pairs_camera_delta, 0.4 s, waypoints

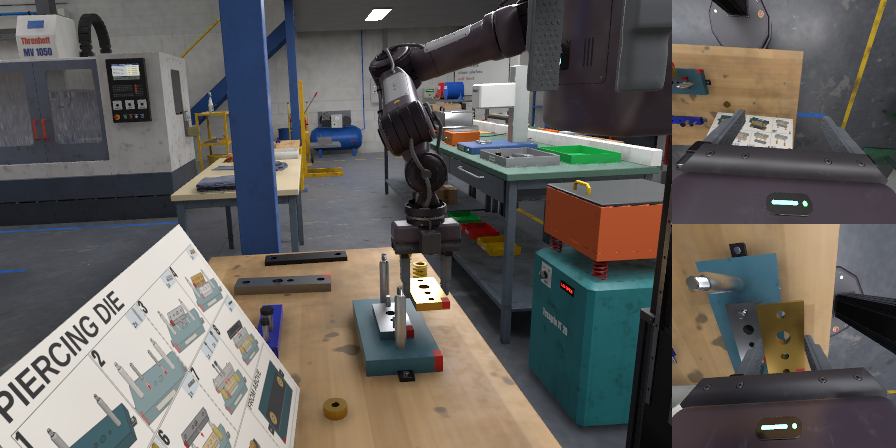R 157 113 897, 5 97 25, 100 -6 4, 56. L 153 -94 317, 4 97 25, 2 25 -97, 110. Base. Camera 431, -4 -97 -25

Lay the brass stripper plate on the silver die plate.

R: position x=-22 y=-3 z=-3 grip=-10 | L: position x=+0 y=+0 z=+0 | base forward=+0 left=+0 turn_left=+0.0
